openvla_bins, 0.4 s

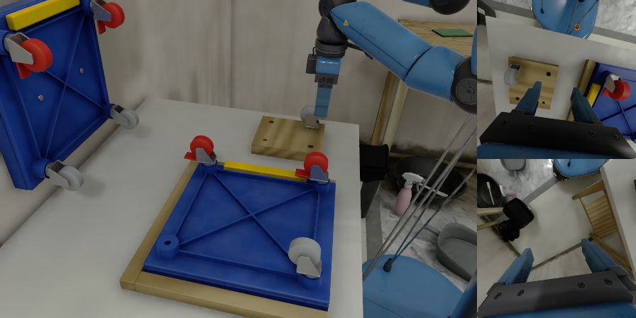R 332 -438 1261, -2 82 57, -56 46 -68, 94. L 195 -127 919, -2 82 56, -22 55 -81, 58. Base. Camera 580, 2 -82 -57

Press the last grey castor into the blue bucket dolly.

128 128 128 128 128 128 255 136 98 189 128 128 128 159 128 128 128
